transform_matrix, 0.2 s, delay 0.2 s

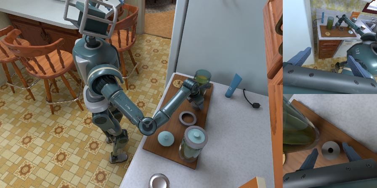R 549 -363 51, 43 7 -90, 16 -99 0, 75. L 219 288 404, 43 -71 -55, -85 -52 1, 110. Base. Camera 53 -895 862, 18 64 -75, 96 -28 -1
right matrix: 0.889 0.156 0.431 0.549 0.141 -0.988 0.067 -0.363 0.437 0.001 -0.900 0.051; gripper: 0.075
left matrix: 0.292 -0.853 0.432 0.219 -0.469 -0.522 -0.713 0.288 0.834 0.005 -0.552 0.404; gripper: 0.110
base: 0.000 0.000 0.000

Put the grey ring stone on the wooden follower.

right matrix: 0.888 0.156 0.433 0.549 0.141 -0.988 0.066 -0.363 0.438 0.002 -0.899 0.043
left matrix: 0.292 -0.853 0.433 0.219 -0.469 -0.522 -0.713 0.288 0.834 0.005 -0.552 0.404
